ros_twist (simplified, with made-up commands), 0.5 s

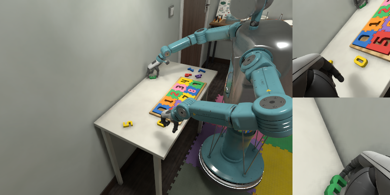R 678 -213 18, 2 0 -100, 92 38 2, 34, tips 16 13 124, 15 81 126, 6 44 74. L 412 380 107, 0 0 -100, -88 48 0, 27, tips 15 -18 124, 16 -76 126, 6 -44 74. Base. Camera 285 982 766, 29 -74 -61, -95 -31 -7

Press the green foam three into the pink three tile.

right_twist: {linear: {x: 0.000, y: 0.000, z: 0.022}, angular: {x: 0.00, y: 0.00, z: 0.00}}
right_gripper: {position: 0.031}
right_thumb: {thumb_x: -0.003, thumb_y: 0.003, thumb_z: 0.000}
right_index: {index_x: 0.000, index_y: -0.003, index_z: 0.000}
right_middle: {middle_x: 0.000, middle_y: 0.000, middle_z: -0.002}
left_twist: {linear: {x: 0.000, y: 0.000, z: 0.000}, angular: {x: 0.00, y: 0.00, z: 0.00}}
left_gripper: {position: 0.027}
left_thumb: {thumb_x: 0.000, thumb_y: 0.000, thumb_z: 0.000}
left_index: {index_x: 0.000, index_y: 0.000, index_z: 0.000}
left_middle: {middle_x: 0.000, middle_y: 0.000, middle_z: 0.000}
cmd_vel: {linear: {x: 0.000, y: 0.000}, angular: {z: 0.000}}
